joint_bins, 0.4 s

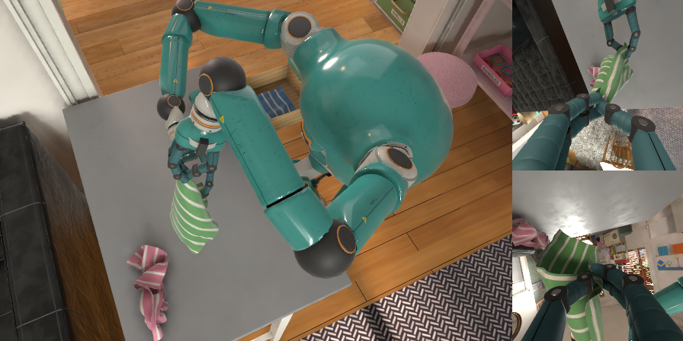R joints 108 65 -77 111 -26 23 27, 480 70 854, -6 96 -28, -99 -2 16, 0, tips 0 -5 146, 12 -1 146, -12 6 148. L joints 151 65 -68 101 101 -108 54, 509 127 1057, 38 5 -92, -89 30 -35, 0, tips 0 6 144, 12 -1 146, -12 0 145. Torso joints 274. Base. Camera 522 530 1740, -18 -46 -87, -94 34 2

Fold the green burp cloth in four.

163 139 105 128 117 143 148 0 128 128 128 128 128 128 128 128 128 116 135 139 124 139 132 67 0 128 128 128 128 128 128 128 128 128 127 128 128 128
